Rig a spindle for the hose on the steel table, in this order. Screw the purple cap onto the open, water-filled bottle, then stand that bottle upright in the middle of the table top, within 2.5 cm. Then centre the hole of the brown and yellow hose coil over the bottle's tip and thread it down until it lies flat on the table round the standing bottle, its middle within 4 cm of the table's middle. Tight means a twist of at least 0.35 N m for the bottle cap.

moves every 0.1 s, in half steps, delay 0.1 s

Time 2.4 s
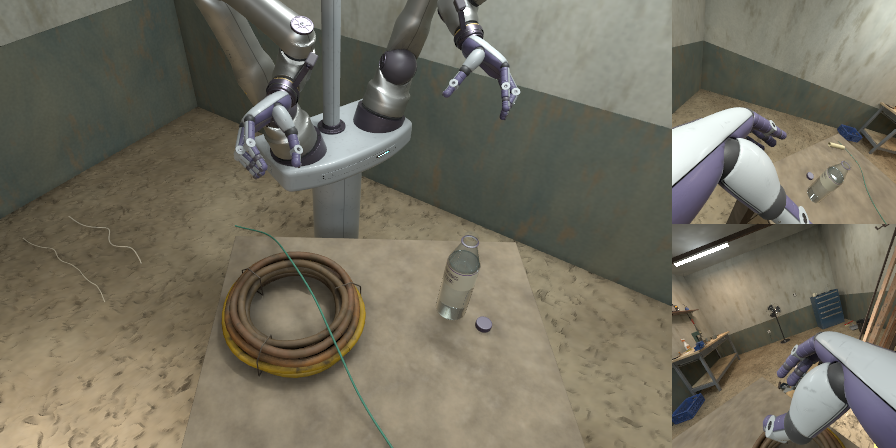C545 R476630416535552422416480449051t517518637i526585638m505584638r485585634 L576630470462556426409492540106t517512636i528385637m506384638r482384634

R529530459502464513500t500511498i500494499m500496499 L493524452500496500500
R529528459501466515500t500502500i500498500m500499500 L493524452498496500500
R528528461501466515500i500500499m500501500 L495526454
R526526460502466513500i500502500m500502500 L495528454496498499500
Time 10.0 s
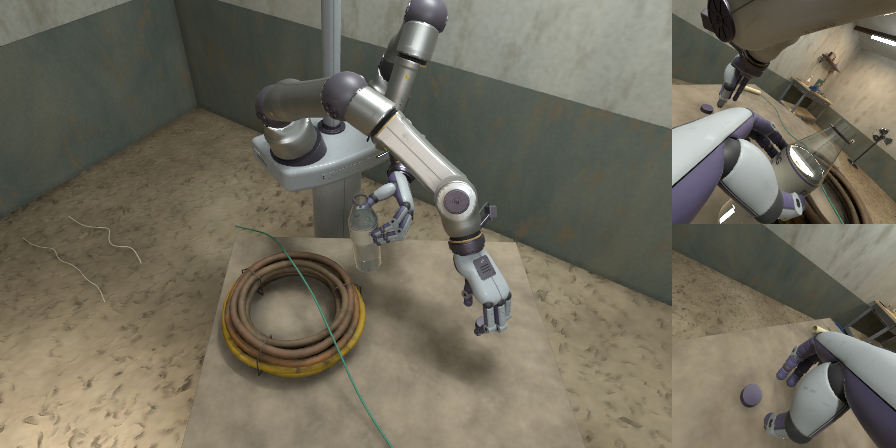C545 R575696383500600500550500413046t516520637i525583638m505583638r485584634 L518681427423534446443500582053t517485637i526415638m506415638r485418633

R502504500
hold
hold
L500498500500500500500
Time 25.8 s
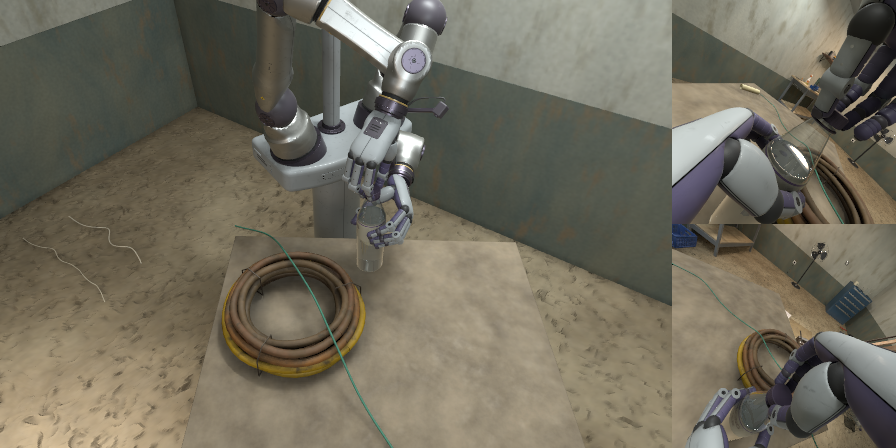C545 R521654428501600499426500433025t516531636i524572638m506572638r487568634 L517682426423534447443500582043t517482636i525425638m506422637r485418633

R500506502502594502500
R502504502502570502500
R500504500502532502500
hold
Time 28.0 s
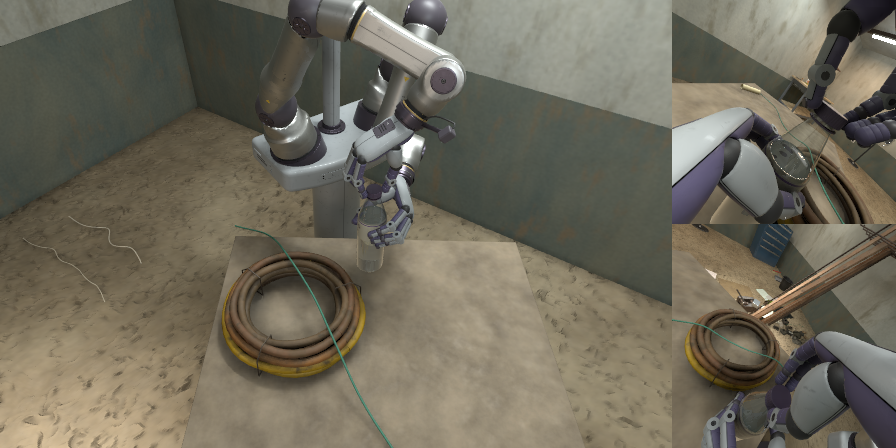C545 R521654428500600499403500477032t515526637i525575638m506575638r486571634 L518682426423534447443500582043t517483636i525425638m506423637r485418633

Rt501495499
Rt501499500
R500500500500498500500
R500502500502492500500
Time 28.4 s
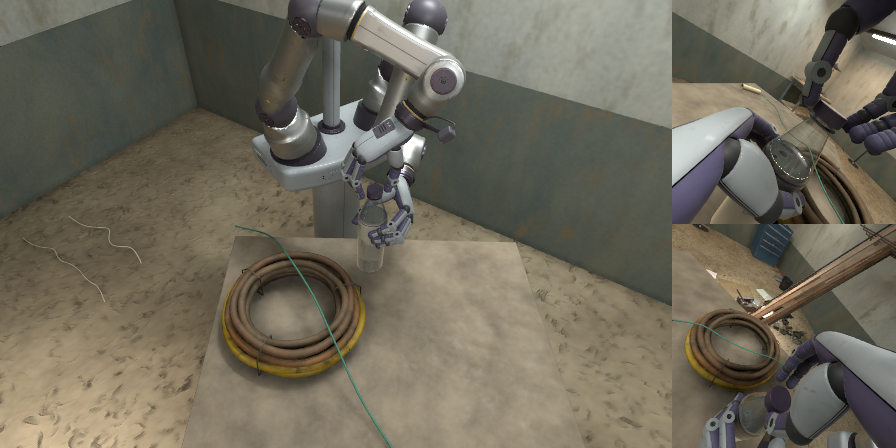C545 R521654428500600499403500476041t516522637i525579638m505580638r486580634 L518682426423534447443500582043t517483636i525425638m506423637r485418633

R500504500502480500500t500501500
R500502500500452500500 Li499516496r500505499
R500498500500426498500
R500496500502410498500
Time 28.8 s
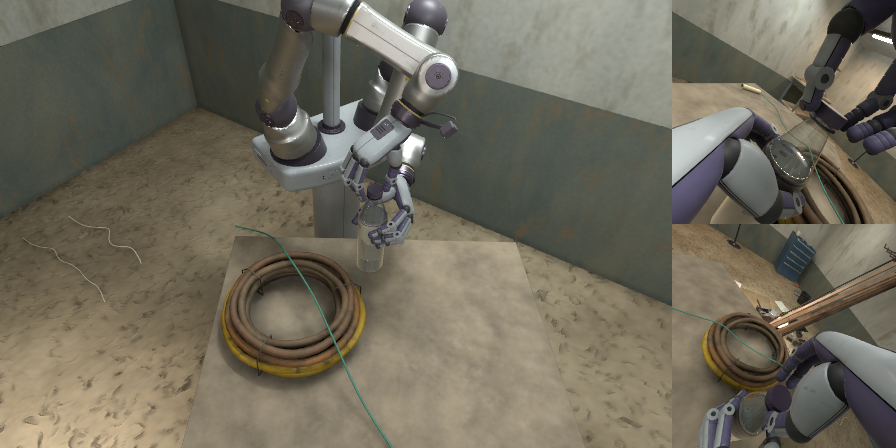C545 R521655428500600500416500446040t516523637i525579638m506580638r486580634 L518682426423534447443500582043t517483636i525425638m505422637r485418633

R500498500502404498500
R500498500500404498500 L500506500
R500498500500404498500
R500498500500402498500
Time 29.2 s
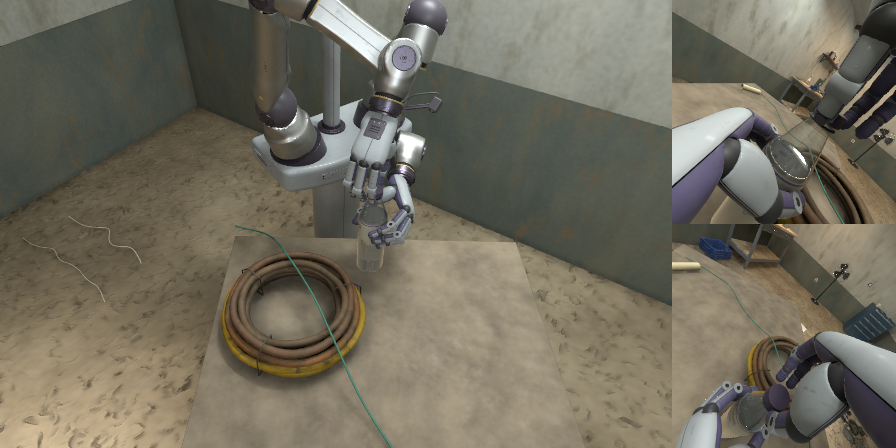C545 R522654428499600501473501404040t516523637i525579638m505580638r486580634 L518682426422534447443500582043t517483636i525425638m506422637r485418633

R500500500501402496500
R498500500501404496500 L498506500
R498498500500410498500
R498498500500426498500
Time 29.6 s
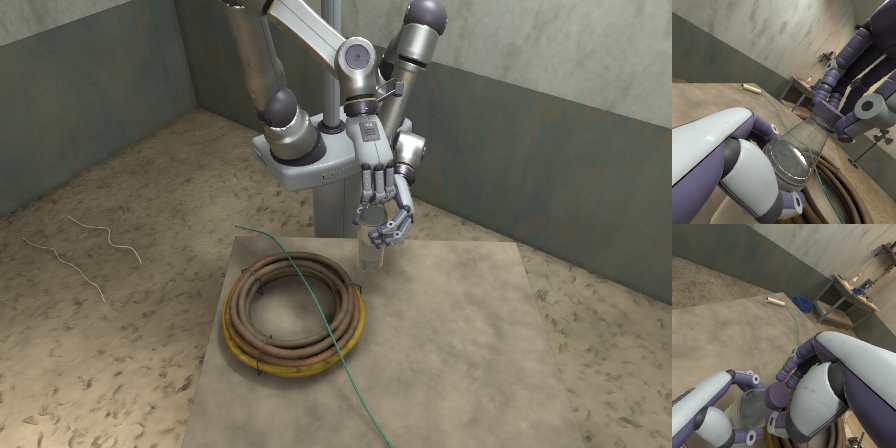C545 R521654429499600501542501409040t516523637i525579638m506580638r486580634 L518682426423534447443500582043t517482636i525425638m506422637r485418633

R500500500502440498500
R500500498502446498500
R500500500500448498500
R498500500500448498500
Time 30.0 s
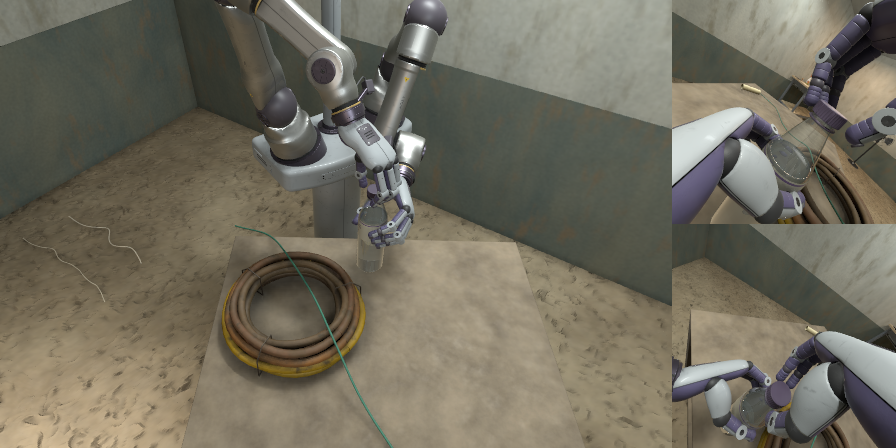C545 R521654428499600501572501431040t516523637i525579638m505580638r486580634 L518682426423534447443500582043t517482636i525425638m505422637r485418633

R502500500500456498500
R504500501502476500500
R502500502502492500500
hold
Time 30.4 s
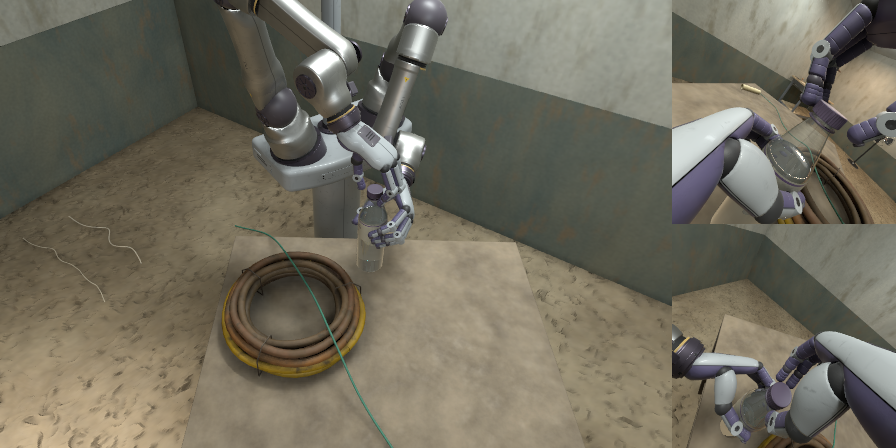C545 R522654428500600500587500451040t516523637i525579638m505580638r486580634 L518682426423534447443500582043t517482636i525425638m505422637r485418633

R498500500
hold
Rt500505500i500495500m500495500r501494500
hold
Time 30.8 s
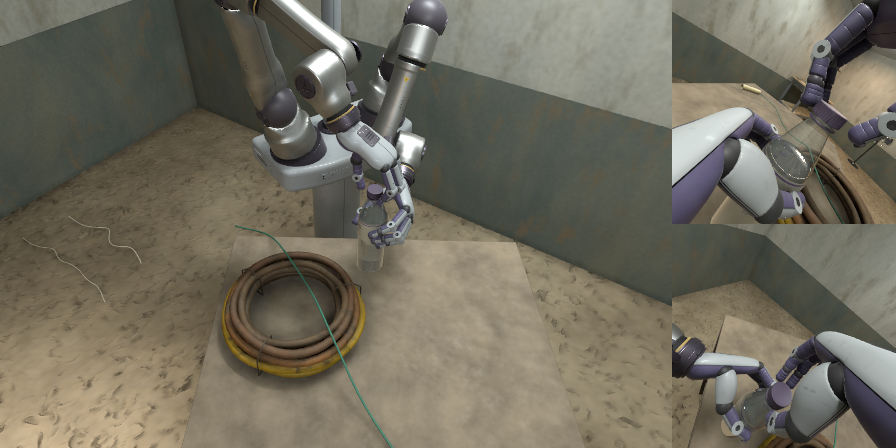C545 R521654428500600501587500451039t516524637i525578638m505579638r486579634 L518682426423534447443500582043t517482636i525425638m506422637r485418633

Ri500495500m500495500r501494500
Rt500504500i500499500m500495500r501494500
Ri500501500m500495500r501494500
Rt500504500i500501500m500501500r501494500
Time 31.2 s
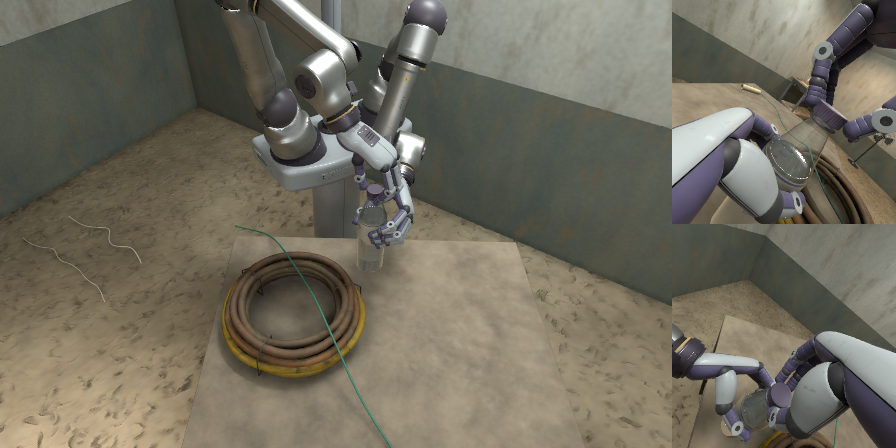C545 R521654428500600501587500451030t516529637i525575638m506574638r486572634 L518682426423534447443500582043t517483636i525425638m506422637r485418633

Rt500499500i500499500m500499500r500497500
Rt501510497i499493498m500495498
Rt502521493i499486496m500490496r500501500
Rt502523493i499486496m500491497
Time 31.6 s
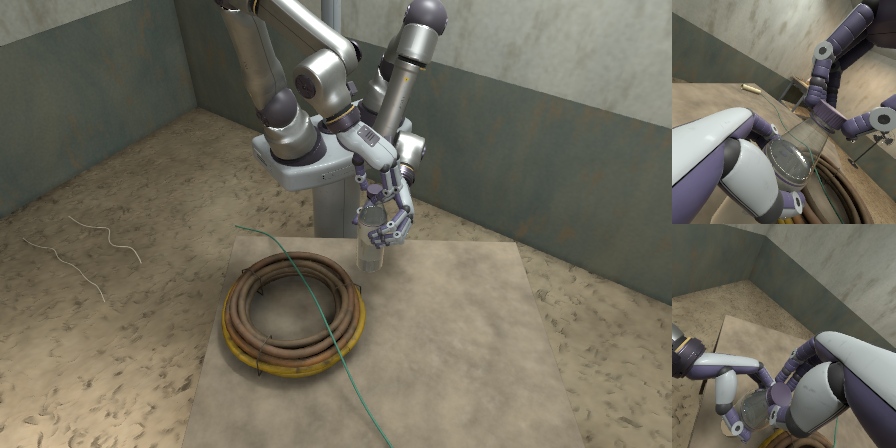C545 R521654428500600501587500451026t517531636i525574638m506573638r487568634 L518682426423534447443500582043t517482636i525425638m505422637r485418633

hold
Rt502520494
hold
hold
R500500500500516502500
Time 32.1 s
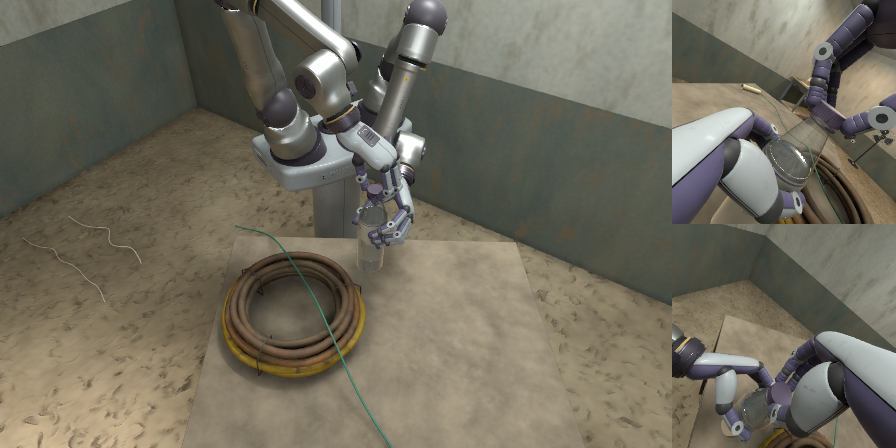C545 R521654428500600501587500451025t517532636i525574638m505573638r487569634 L518682426423534447443500582043t517482636i525425638m505422637r485418633

R498500500500534502500
R500500500498540502500t502522493i499486496m500491497
R500500498498540500500t503525491i499484495m500490496
R500500498498540500500t503528490i499482495m500489496
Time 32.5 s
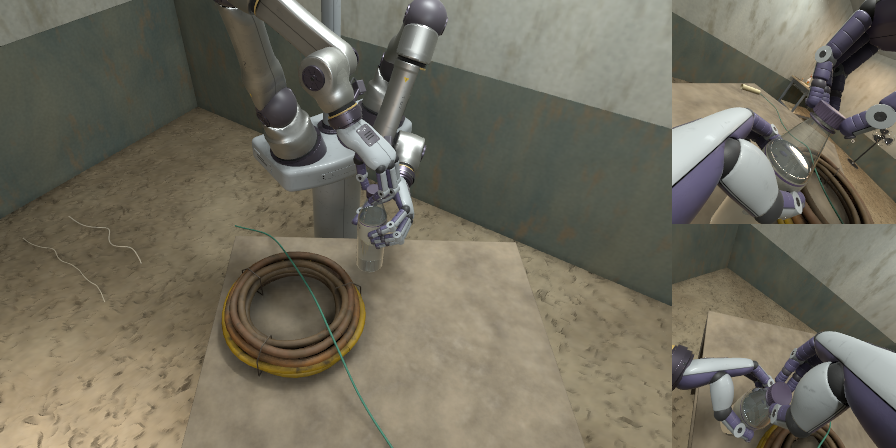C545 R521654429499600500574501433025t516532636i525574637m505573638r487569634 L518682426423534447443500582043t517482636i525425638m506422637r485418633

R500500498500540500500t503527490i499483495m500490496
R500500500500540500500t503520494i499487497m500492497
R500500500498540500500t503522493i499486496
R500498500498538500500t503520494i499487497
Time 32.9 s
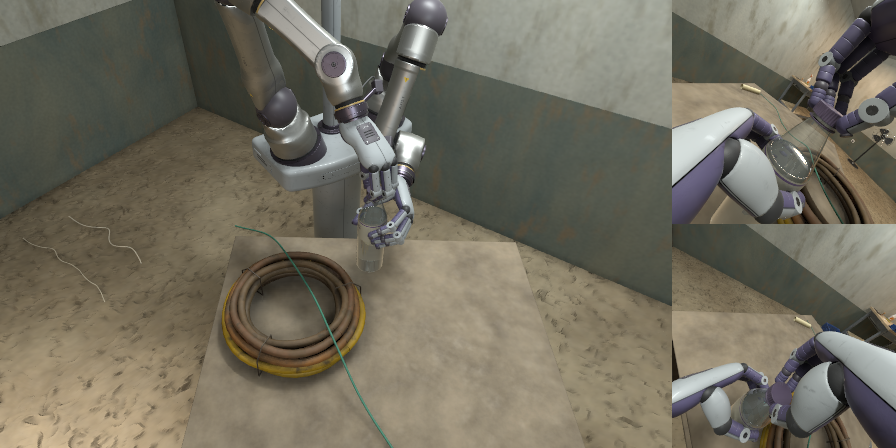C545 R521654429500600501551501414025t516532636i524574638m505572638r487569634 L518682426422534447443500582043t517482636i525425638m505422637r485418633

R500500498500540500500
R500500500500540500500
R500500500500540502500t506524492i499487496m500490496
R500500500500540502500t508528490i499485495m500489496
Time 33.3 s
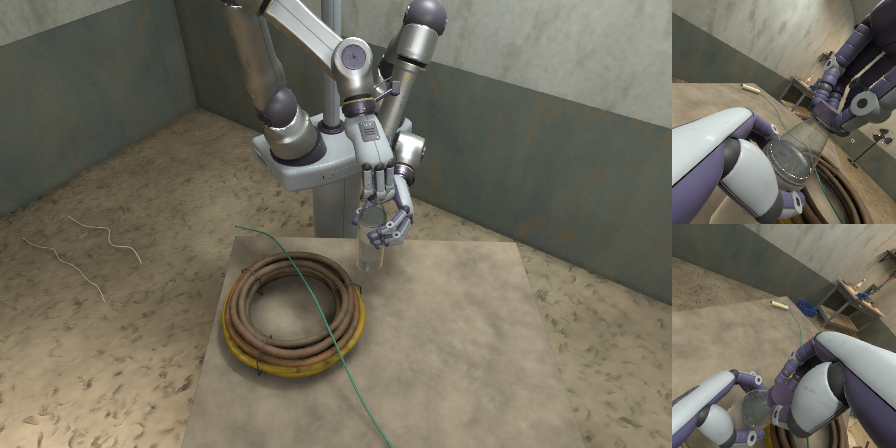C545 R522654429500600500528500404025t513532636i524572638m505573638r487569634 L518682425422534447443500583043t517482636i525425638m506422637r485418633

R500500500500540500500t509531488i499484494m500488495
R500500500500540500500t511530488
R500498500500538502500
R500498500500530502500t514530489m500487495
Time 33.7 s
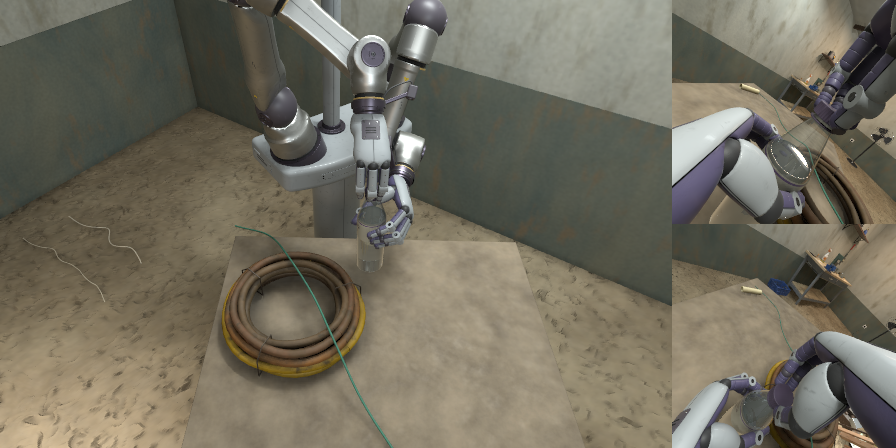C545 R522654429500600500499500400023t510533636i524571637m506573638r487569634 L517682426422534447444500583043t516482636i525425638m505422637r485418633

R498498500500520500500
R498498500502516500500
R498498500502514502500t516530488m500486494
R500498500500514502500
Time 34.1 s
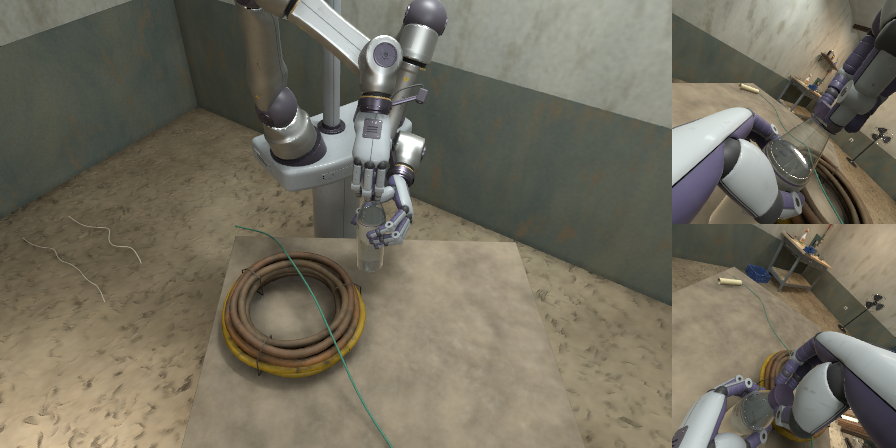C545 R522654429500600500483500401023t510533636i524571637m505574638r487569634 L517682426422534447444500583043t516482636i525425638m506422637r485418633

R500498502500516500500
R500500500500496500500t517531488 L500500500500500500500
hold
Lt501468493i500517495r499505499
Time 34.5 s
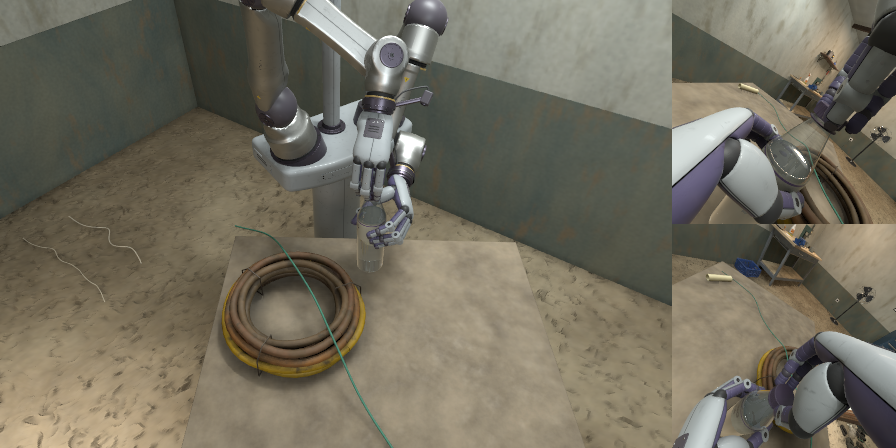C545 R522654429500600500479500402023t510533636i524571637m506574638r487569634 L517682426422534448445500583042t516482636i525425638m506422637r485418633

Rt517531488 Li500517495r499505499
Li500517495r499505499
Rt512521494i499490497m500491497 Lt501479497i500511498m500508498r499504499
Rt502505499i500498499m500498499 Lt500495500i500502500m500502500r500501500
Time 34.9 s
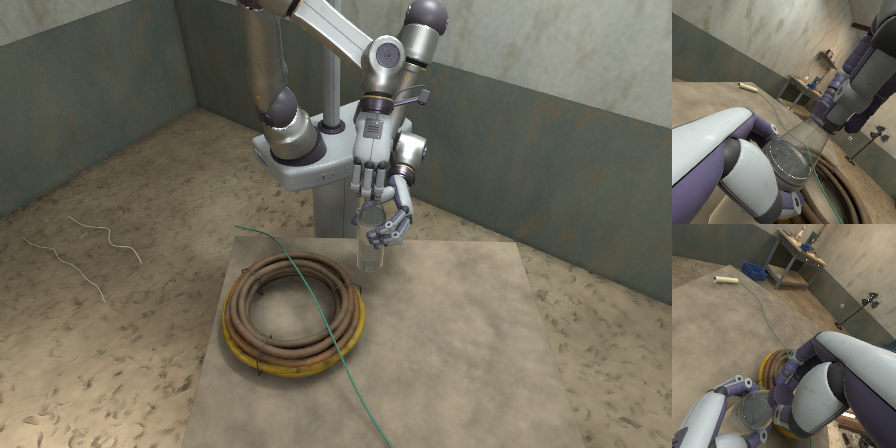C545 R522654429500600500482500402024t512533636i524571637m506574638r487569634 L517682426421534449445500584042t515482636i525425638m505422637r485418633

Rt499499500i500501500m500501500r500501500 Lt500501500i500499500m500499500r500499500
Rt500499500i500502500m500502500r500502500 Lt500501500i500499500m500499500r500499500
Rt501499500i500502500m500502500r500503500 Lt500501499i500499499m500498499r500498500
Rt501499500i500502500m500503500r500503500 Lt500501500i500499500m500498500r500498500
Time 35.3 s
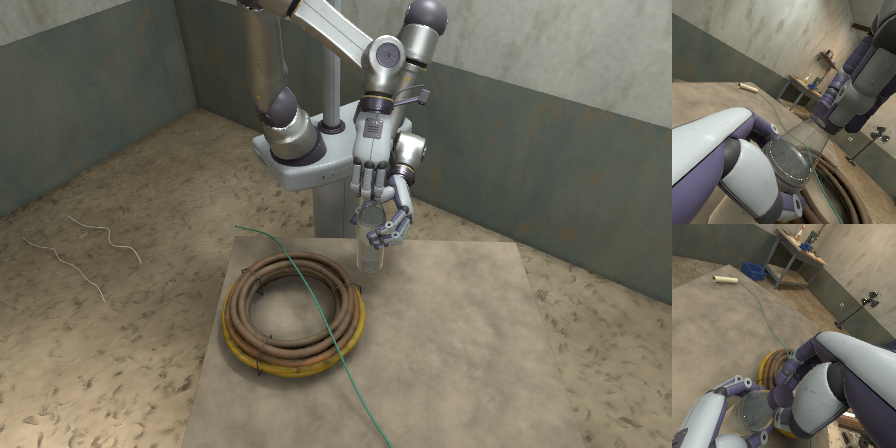C545 R522654429500600500481500402028t510530636i524573637m506575638r487569634 L517682426422534448445500583048t515485636i525422638m506420638r485416634

Rt503492500i501507501m500506500r499509500 Lt500505500i501491500m500492500r499493500
Rt505485500i501515501m500511500r499511500 Lt501510501i502482500m500485500r499488500
Rt505482500i502518501m500514500r498517500 Lt501513501i502477499m500483500r499484500
Rt503483500i502518500m500517499r499514500 Lt501515500i502482499m500483500r499485500
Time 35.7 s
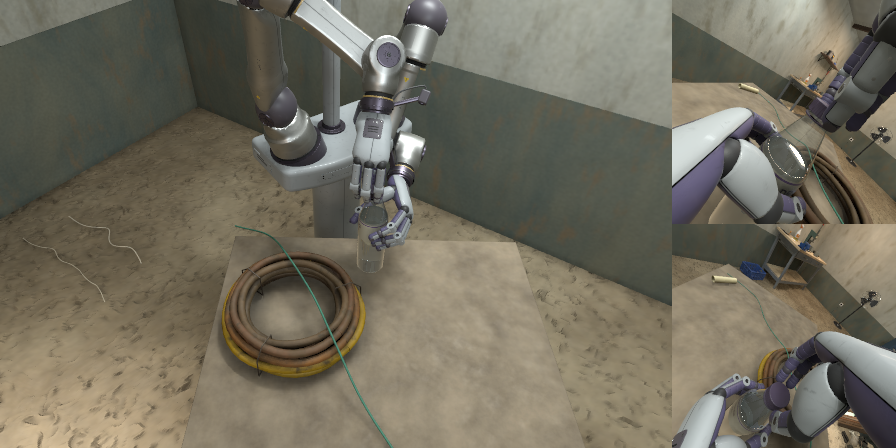C545 R522654429500600500481500402043t513522636i525581638m505582638r486578634 L517682426422534448444500583061t516490636i526413638m506412638r485409634

Rt501484501i502517500m500517500r499517500 Lt500509500i501491500
Rt501484501i502518500m500517500r498519500 Lt500503500r500496500
Rt501487500m500517500r498518499 Lt500499500
Rt501487499m500513500r499516499
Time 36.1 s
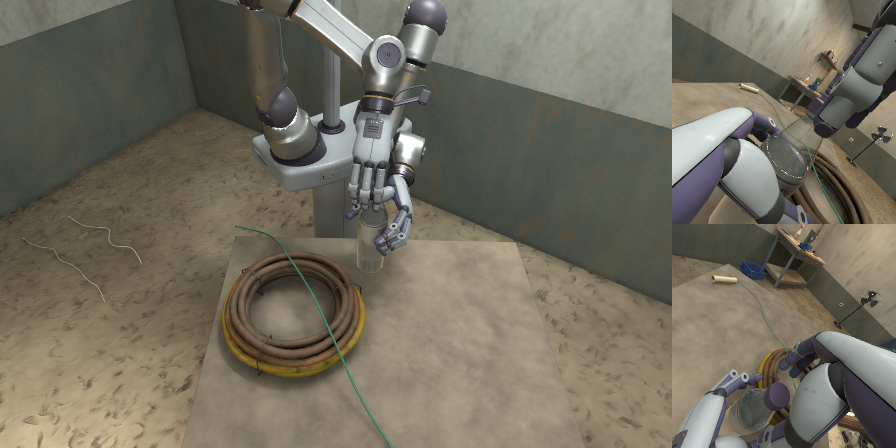C545 R522654429500600500481500402092t516498637i528607639m505606638r484603635 L517682426422534448444500583091t516503637i527395638m506395638r483395634

Ri501506499
Rr499506500
hold
hold
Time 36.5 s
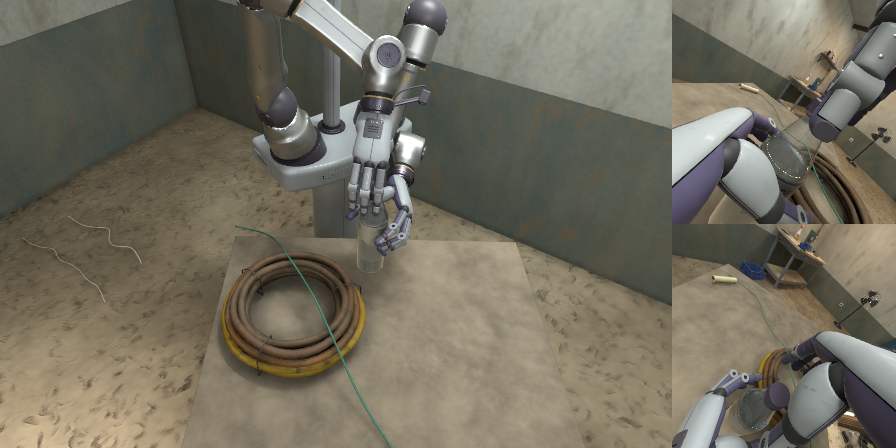C545 R522654429500600500481500402106t517488636i528615637m506616638r482616634 L517682426422534448444500583090t516502637i527396638m506395638r483395634

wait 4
R500498500
R500490500
R500480500
R498474498503498496500
R493472493505496493500
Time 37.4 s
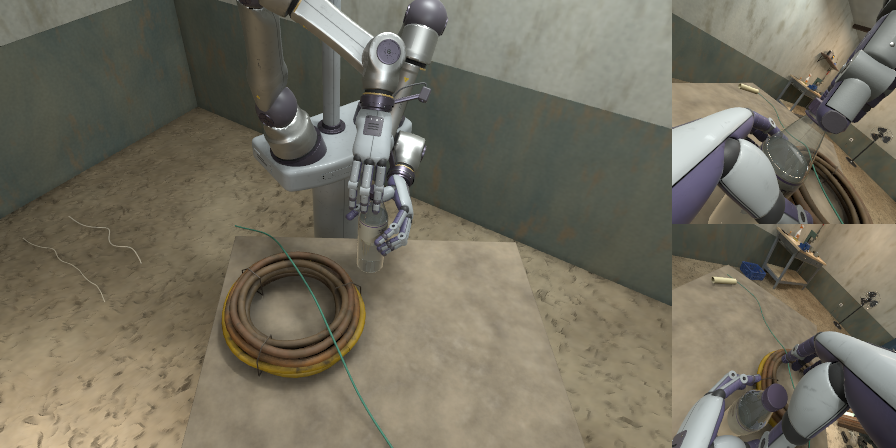C545 R522652429500600500481500402106t517488636i528615637m505616638r482616634 L517682426422534448444500583090t516502637i527396638m506395638r483395634

R486476489511492488500 L502500500
R485486485514488480500 L505498503
R479496482515486476500 L515494509
R478504479516484473500 L525488517
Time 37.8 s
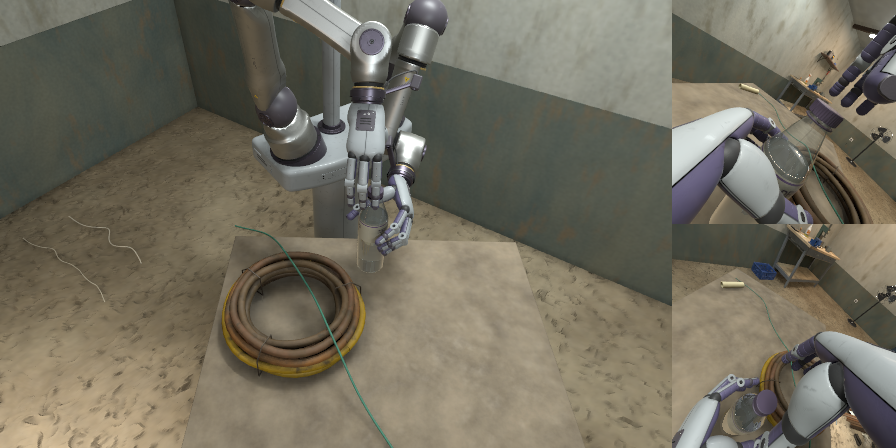C545 R520647426511599509488510401106t517488636i528615637m506616638r482616634 L518682426422534448444500583090t516502637i527396638m505395638r483395634

R475508481516484471500 L538484526
R475510481514484470500 L547482532
R477512483512484470500 L551480531498502498500
R478516486510484469500 L551480522497504493500
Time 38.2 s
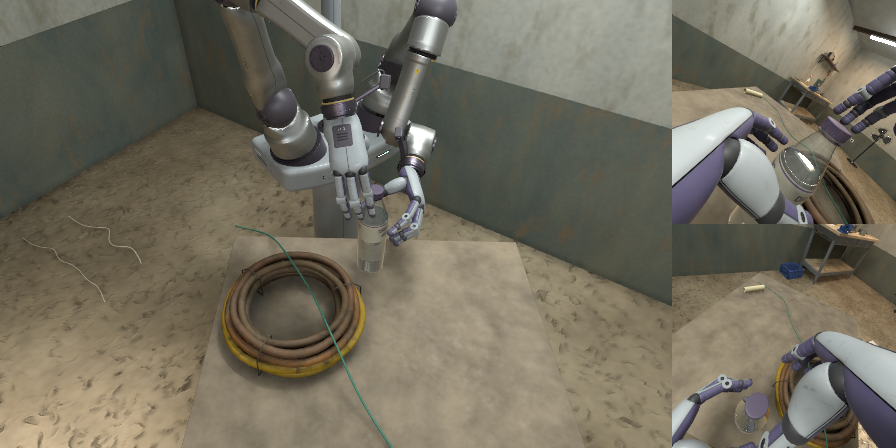C545 R515649423530593522504522403106t517488636i528615637m506616638r482616634 L527678432422534447444501583090t516502637i527396638m506395638r483395634

R480518488510486471500 L546484507494508489500
R482522490508486471500 L538490491489512482500
R483524493506488471500 L535496478486516477500
R485526493506490471500 L531498469485518473500
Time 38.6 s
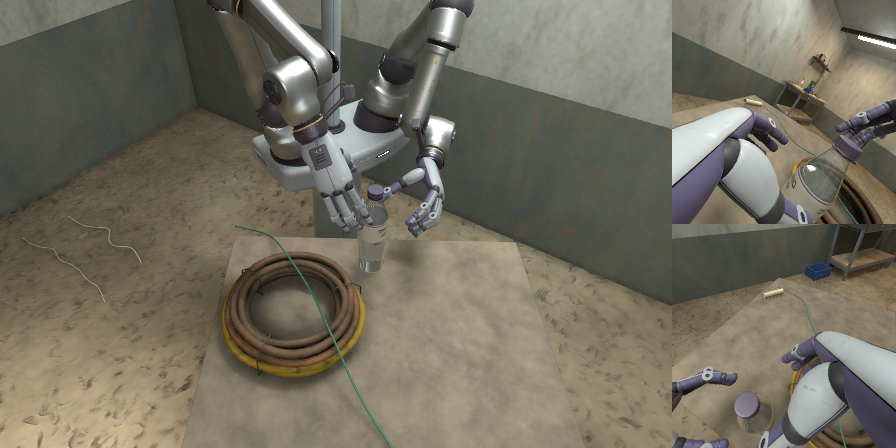C545 R512652421544584531518526405106t517488636i528615637m505616638r482616634 L535675433422538450449509586090t516502637i527396638m505395638r483395634

R489528496506488471500 L527500465485518473500
R491530496504488470500 L526500462485516473500
R491532496502490468500 L526498462483516472500
R491536496500490467500 L526498462483516470500
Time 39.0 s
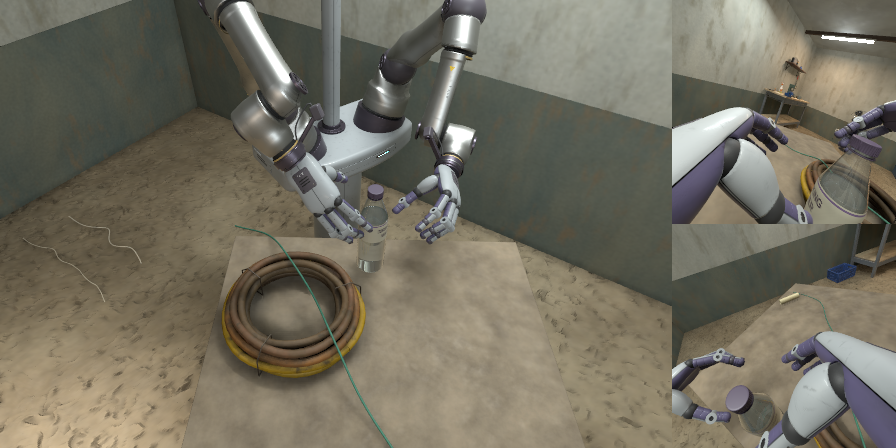C545 R509659419560570539533523408106t517488636i528615637m506616638r482616634 L542676425425550456467530590090t516502637i527396638m505395638r483395634

R491540496501490465500 L524500462483516470500
R490542498501492464500 L523500464483516472500
R490544498499492463500 L522500463483516472500
R492542500497492465500 L522498463483514472500
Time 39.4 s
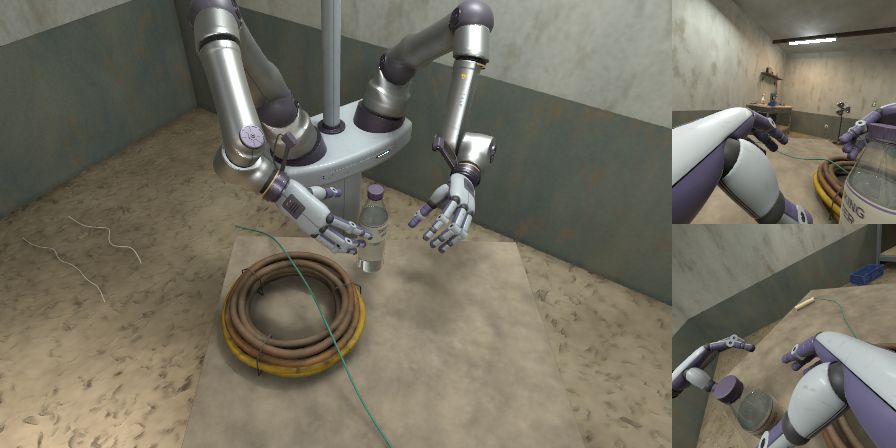C545 R508667419573553544543514411106t517488636i528615637m505616638r482616634 L547676417432561458488546588090t516502637i527396638m506395638r483395634

R492538500498494467500 L520500463483514472500
R492534500499496473500 L522500463483516472500
R494524501498498481500 L519500465483516472500
R498514502498498487500 L519500465483514472500
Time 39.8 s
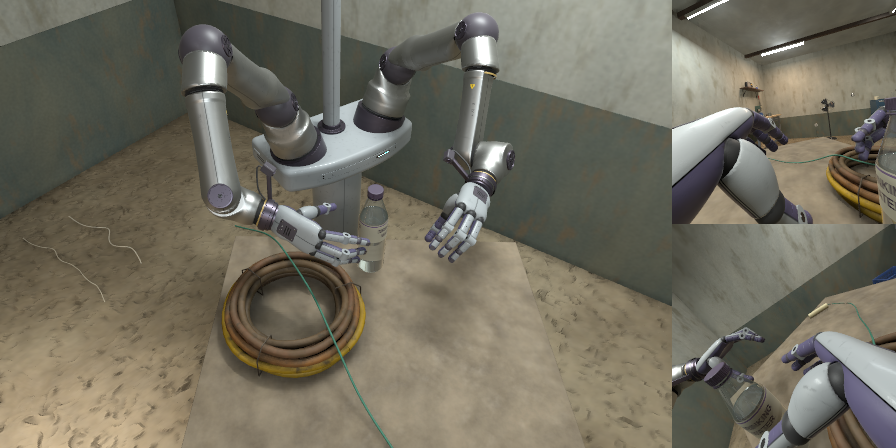C545 R506674419580537546549502413106t517488636i528615637m505616638r482616634 L552676409441569458509557581090t516502637i527396638m506395638r483395634

L517502465483514470500
R500502500 L519502467483514472500
L518502469483514472500
L516502469483514472500
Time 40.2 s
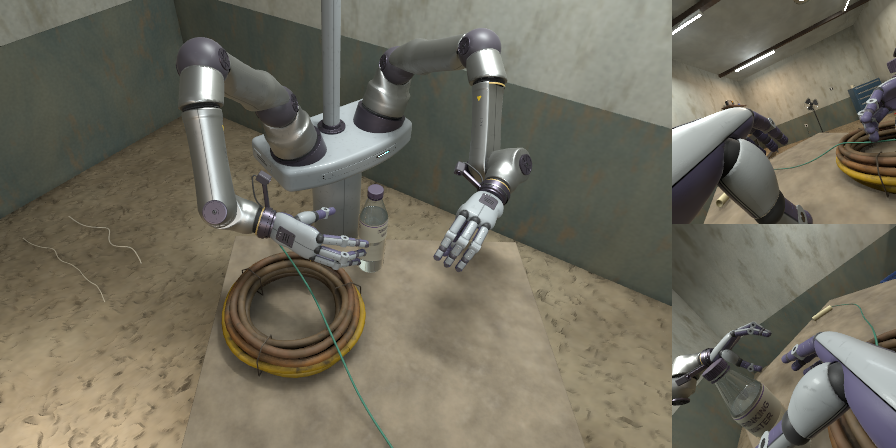C545 R506675419582534547550500413106t517488636i528615637m506616638r482616634 L556677402451575456529562573090t516502637i527396638m505395638r483395634

L516502469482514470500
L518502471481512472500
L516502471481512472500
L514502472483512470500
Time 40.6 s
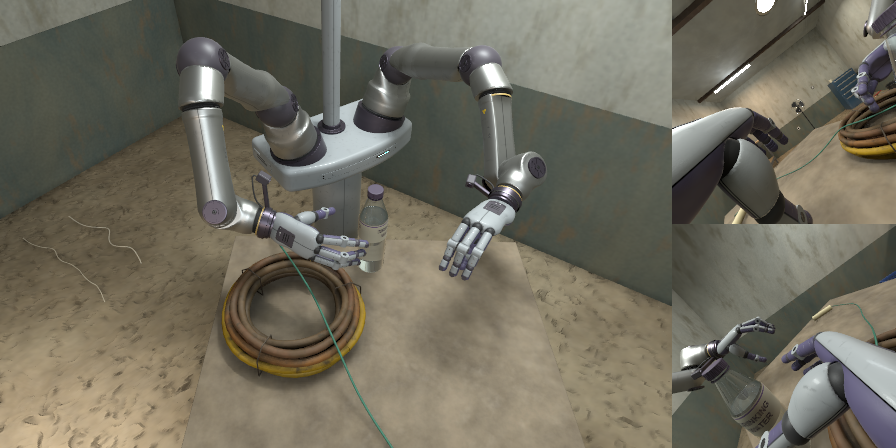C545 R506675419582534547550500413106t517488636i528615637m506616638r482616634 L561678394464578449552562559090t516502637i527396638m506395638r483395634

L513504474483512470500
L515504476483512472500
L512504480485510475500
L511502486486508479500
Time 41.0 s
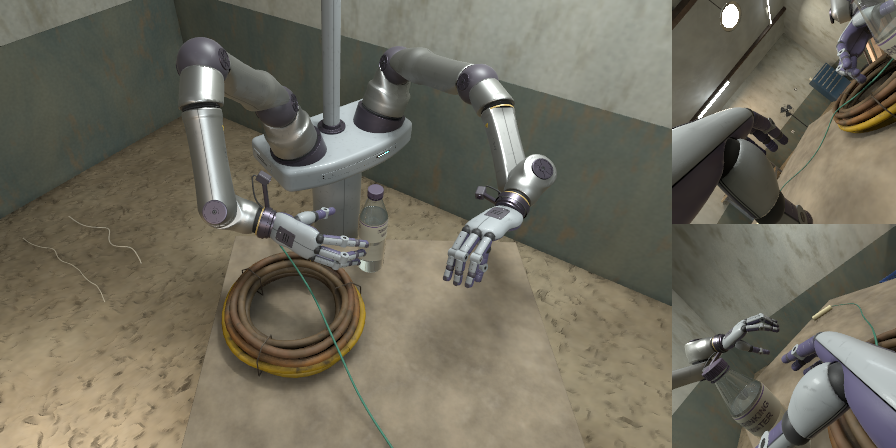C545 R506675419582534547550500413106t517488636i528615637m506616638r482616634 L564678389475579443568556547090t516502637i527396638m506395638r483395634

L506502489489506486500
L505502493494504491500
hold
hold
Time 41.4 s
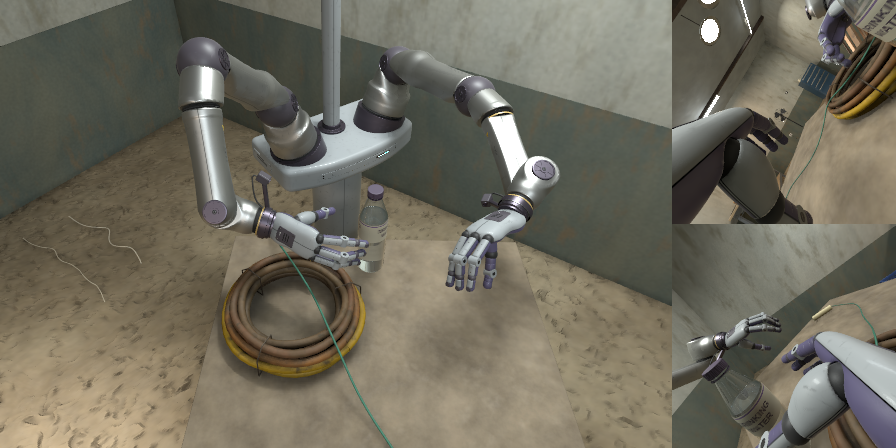C545 R506675419582534547550500413106t517488636i528615637m506616638r482616634 L566679386482576438577550539090t516502637i527396638m506395638r483395634

hold
R509502506t500508501i500496501m500496500r500496500
R522506513t500513501i499491501m500490500r501490500
R537512520500498500500t499515501i499487501m500489500r501488500
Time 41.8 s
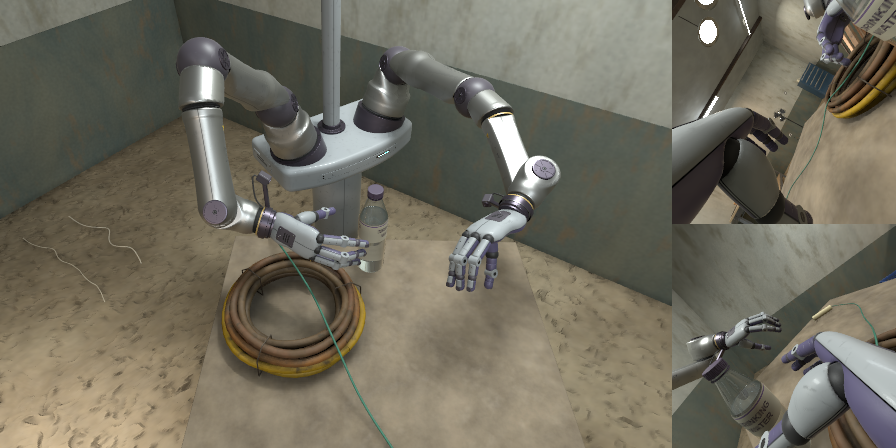C545 R507675420582534547550500413106t517490636i528614637m506615638r482615634 L566679386482576438577550539090t516502637i527396638m506395638r483395634

R544516525t499512500i499489500m500489500r501488500
R544516525t500511500i499490500m500489500r501488500
R542516523t500512500i499490500m500489500r501488500
R540516522t500513500i499490500m500488500r501488500
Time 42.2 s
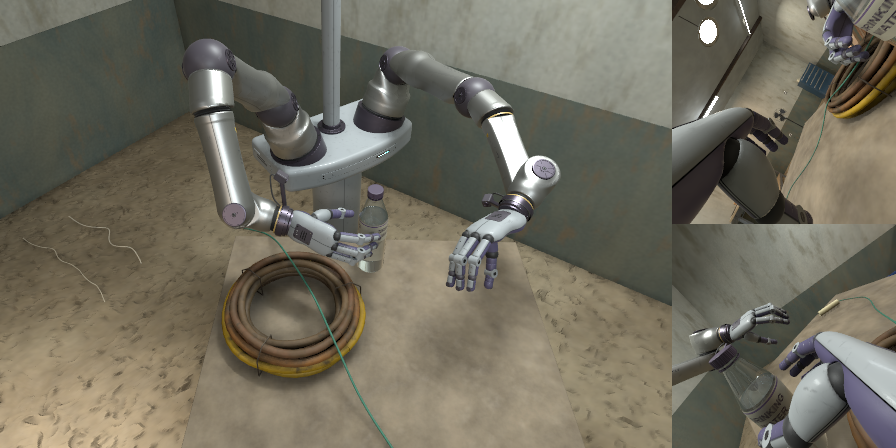C545 R517679425581534548551500414074t517508637i527598638m505599638r484598634 L566679386482576438577550539090t516502637i527396638m506395638r483395634

R537516522t500511500i499490500m500488500r501488500
R527512516t500497500i499490500m500487500r501488500
R520508512t500502499i500499499m500499499r500499500
R511508508t499519497i500495499m500498498r500499500
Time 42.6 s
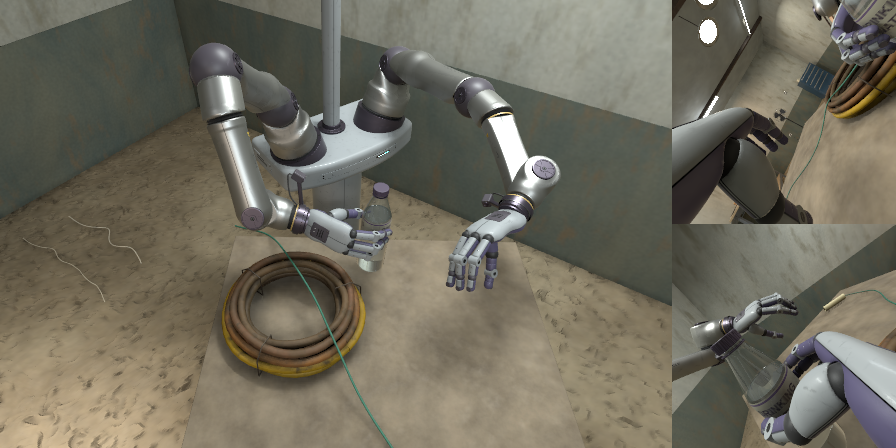C545 R524681429581534548551500414059t518511637i526587639m506587639r485585634 L566679386482576438577550539090t516502637i527396638m506395638r483395634

Rt501535493i499490498m500497498r500502500
Rt500535492i499485498m500491498r500496499
Rt500534492i499480497m500487498r500494499
Rt499532492i498479497m500486497
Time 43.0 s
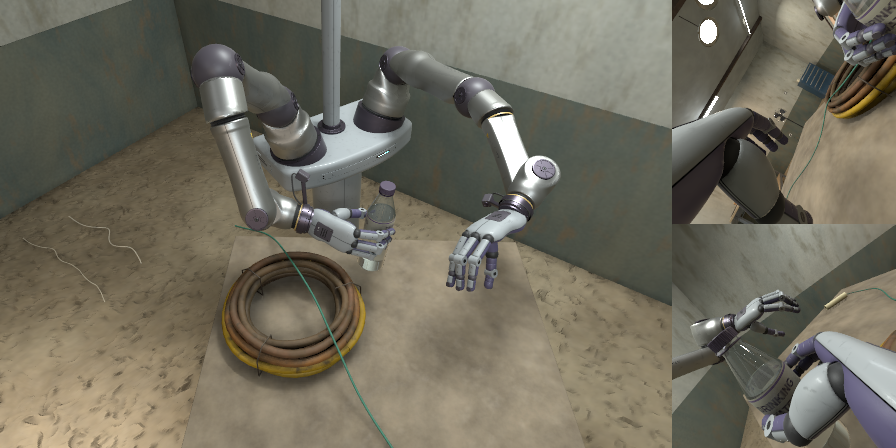C545 R525682430581534548551500414054t519519636i526589638m506590638r485588634 L566679386482576438577550539090t516502637i527396638m506395638r483395634

hold
hold
hold
R498490498
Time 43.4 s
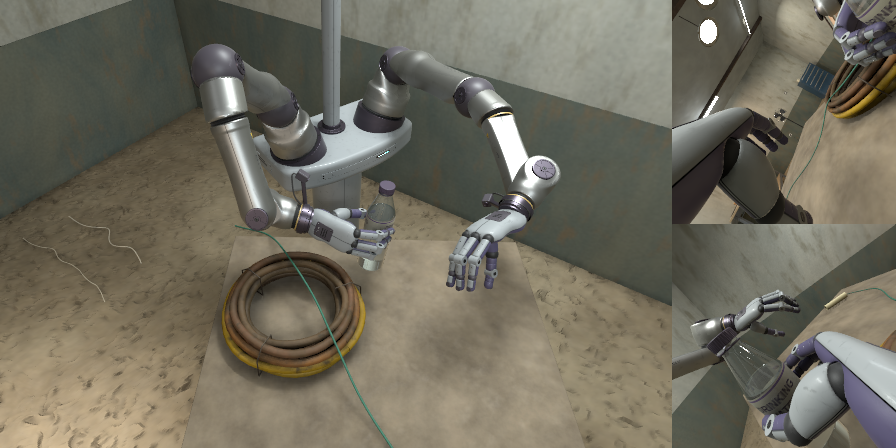C545 R525682430581534548551500414053t518518637i526588638m506588638r485587634 L566679386482576438577550539090t516502637i527396638m506395638r483395634

R498474498
R501446494
R500426490t502533491i499483497m500488498
R500416482
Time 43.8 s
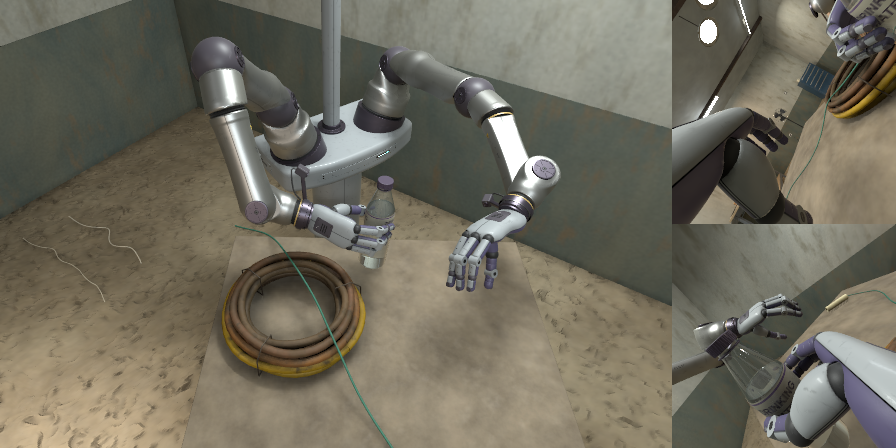C545 R525674429581534548551500414053t515518637i526587638m505588638r485588634 L566679386482576438577550539090t516502637i527396638m506395638r483395634

R498418469500502500500
R498438449500506498500
R498460428500510498500
R498482410501512496500
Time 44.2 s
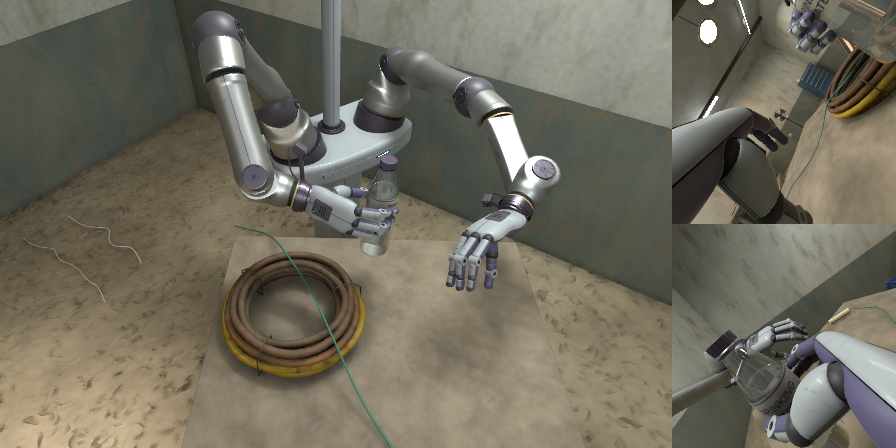C545 R524660420583533545548500412053t515518637i526587638m505588638r485588634 L566679386482576438577550539090t516502637i527396638m505395638r483395634

R497494402501514494500
R496502395501516494500
R496500395501518496500t504533491
R497502391501518496500
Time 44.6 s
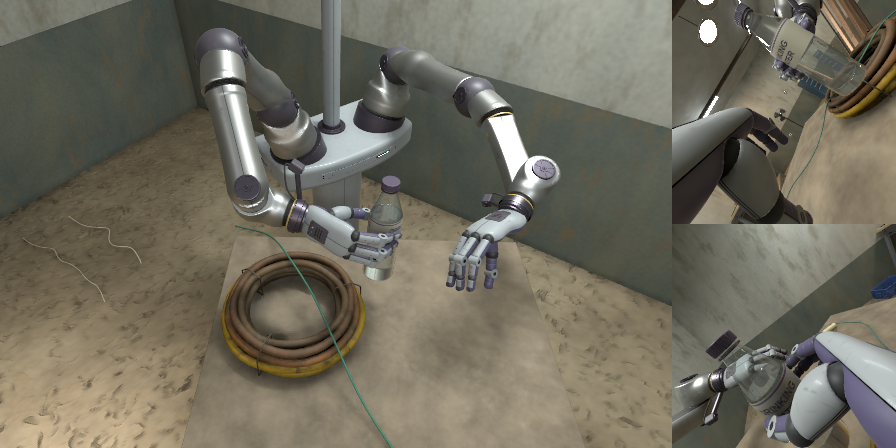C545 R524658398588530537539500408053t515518636i526587638m505588638r485588634 L566679386482576438577550539090t516502637i527396638m506395638r483395634

R497500393501518496500
R496502395501518496500
R497502393501518496500
R498504396501516494500
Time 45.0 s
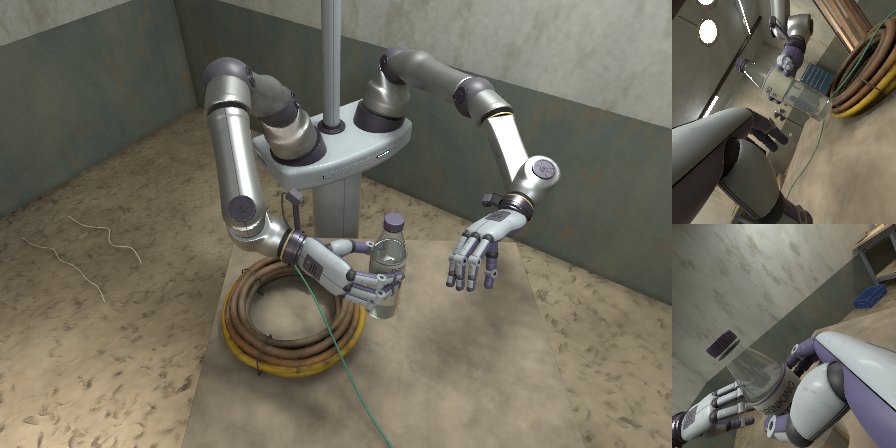C545 R524658378592528528529500404053t515518636i526587638m506588638r485588634 L566679386482576438577550539090t516502637i527396638m505395638r483395634

R497508402501516496500
R496522418501514496500
R499538434501512496500
R499560455500508498500t505533491r500494499
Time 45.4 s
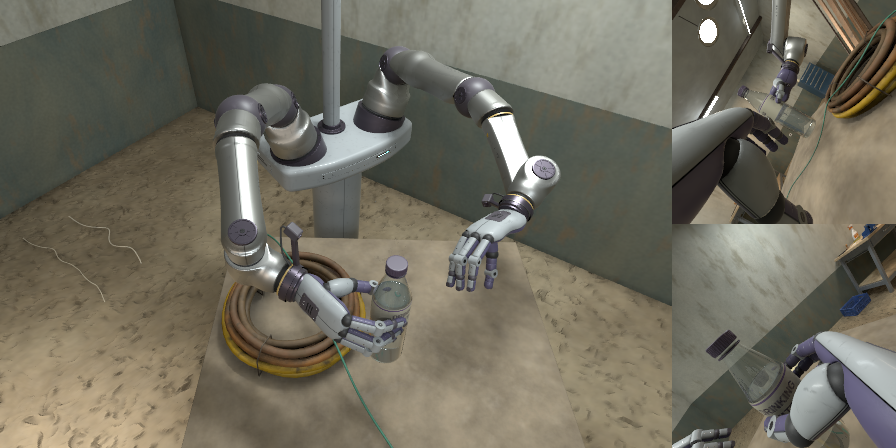C545 R523662355595524518519500402053t515518636i526587638m506588638r485588634 L566679386482576438577550539090t516502637i527396638m505395638r483395634

R499572473
R500570488
R502562492
R499544496
